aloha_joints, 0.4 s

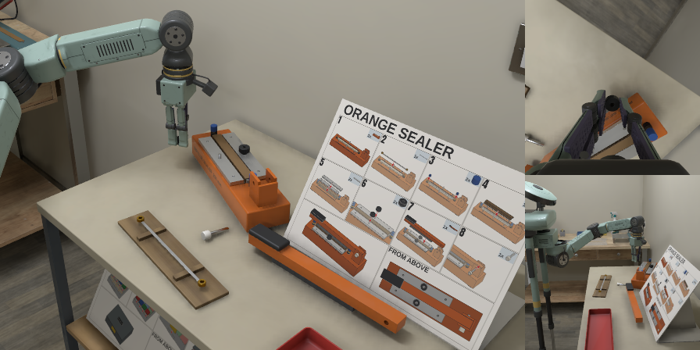R joints -50 109 76 90 70 103 17, 740 16 924, 0 0 -100, 88 48 0, 22. Torso joints 531. Base. Camera -86 -970 1630, 63 56 -53, 68 -73 3
[-0.873, 1.905, 1.325, 1.570, 1.229, 1.802, 0.293, 0.18, 0.531, 0.000, 0.000, 0.000]

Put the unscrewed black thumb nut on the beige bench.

[-0.925, 1.829, 1.369, 1.651, 1.295, 1.744, 0.382, 0.13, 0.531, 0.000, 0.000, 0.000]
